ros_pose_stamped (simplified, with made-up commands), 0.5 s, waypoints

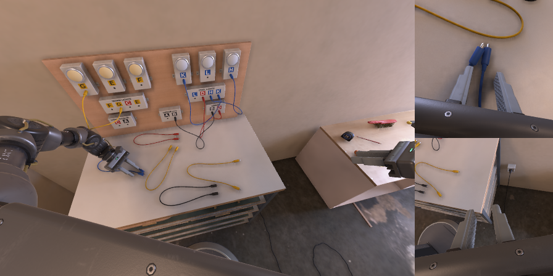R 486 -390 333, 44 48 -76, 74 -67 1, 25. L 422 468 18, -7 -66 -75, -99 11 0, 33. Base. Head 12 50. Camera 125 16 744, 63 14 -77, 21 -98 0
right_pose: {position: {x: 0.4860, y: -0.3899, z: 0.3325}, orientation: {x: -0.856, y: -0.382, z: -0.320, w: 0.139}}
right_gripper: {position: 0.0254}
left_pose: {position: {x: 0.4220, y: 0.4685, z: 0.0182}, orientation: {x: 0.625, y: -0.697, z: 0.235, w: 0.262}}
left_gripper: {position: 0.0333}
base: {forward: 0.0000, left: 0.0000, turn_left: 0.000}
head: {pan: 0.215, tilt: 0.874}

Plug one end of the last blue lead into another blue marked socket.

right_pose: {position: {x: 0.4866, y: -0.3894, z: 0.3326}, orientation: {x: -0.856, y: -0.382, z: -0.320, w: 0.139}}
left_pose: {position: {x: 0.4197, y: 0.4650, z: 0.0171}, orientation: {x: 0.627, y: -0.695, z: 0.233, w: 0.264}}
left_gripper: {position: 0.0181}
